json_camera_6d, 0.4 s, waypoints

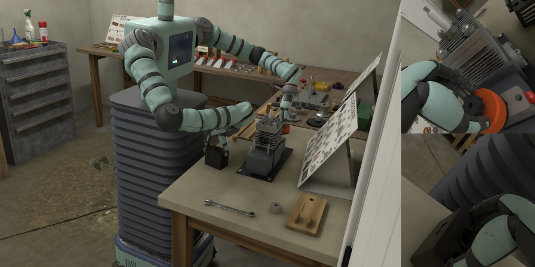R 62 67 1406, -3 91 41, -78 -28 56, 75, tips 13 -4 105, 18 83 105, 3 84 105. L 336 -48 1484, -3 91 41, 26 -39 89, 36, tips 13 -15 104, 18 -64 106, 3 -63 106. Base. Camera 694, 3 -91 -41
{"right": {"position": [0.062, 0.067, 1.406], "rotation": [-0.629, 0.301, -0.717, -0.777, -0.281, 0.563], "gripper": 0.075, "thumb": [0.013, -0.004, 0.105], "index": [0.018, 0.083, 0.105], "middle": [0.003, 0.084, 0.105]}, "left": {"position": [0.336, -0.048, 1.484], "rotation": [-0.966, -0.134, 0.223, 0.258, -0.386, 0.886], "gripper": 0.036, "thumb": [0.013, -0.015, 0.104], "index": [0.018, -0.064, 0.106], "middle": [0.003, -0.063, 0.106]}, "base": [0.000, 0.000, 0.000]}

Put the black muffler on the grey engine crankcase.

{"right": {"position": [0.063, 0.062, 1.403], "rotation": [-0.644, 0.295, -0.706, -0.764, -0.289, 0.577], "gripper": 0.059, "thumb": [0.014, 0.030, 0.103], "index": [0.018, 0.061, 0.106], "middle": [0.003, 0.071, 0.105]}, "left": {"position": [0.336, -0.056, 1.481], "rotation": [-0.966, -0.134, 0.223, 0.258, -0.386, 0.886], "gripper": 0.035, "thumb": [0.013, -0.016, 0.104], "index": [0.017, -0.063, 0.106], "middle": [0.003, -0.062, 0.106]}, "base": [0.000, 0.000, 0.000]}
